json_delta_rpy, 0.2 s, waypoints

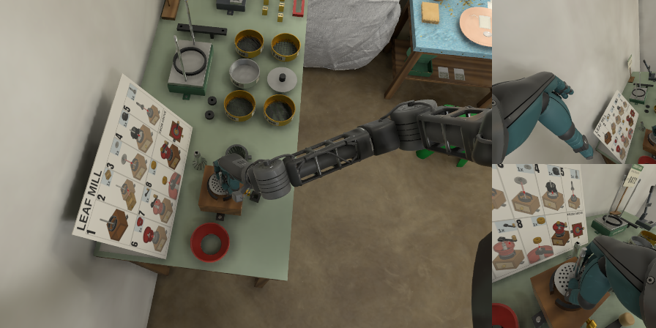R 539 -306 100, 31 21 -93, 58 -81 1, 6, tips 18 31 106, 18 60 108, 6 45 65, -10 42 58. L 650 40 703, 3 -33 -94, -77 60 -23, 96, tips 15 12 123, 21 -106 124, 4 -106 125, -13 -107 122. Camera 439 7 1022, 4 -38 -92, -99 -12 1

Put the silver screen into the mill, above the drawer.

{"right": {"position": {"x": -0.8, "y": -1.0, "z": -22.7}, "rotation": {"roll": 0.5, "pitch": -0.4, "yaw": -0.1}, "grip": 0.03, "thumb": {"thumb_x": -0.5, "thumb_y": 1.1, "thumb_z": -0.9}, "index": {"index_x": 0.6, "index_y": -4.4, "index_z": -2.7}, "middle": {"middle_x": 0.0, "middle_y": 0.0, "middle_z": 0.1}, "ring": {"ring_x": 0.0, "ring_y": 0.0, "ring_z": 0.1}}, "left": {"position": {"x": 0.1, "y": 0.1, "z": -0.2}}}
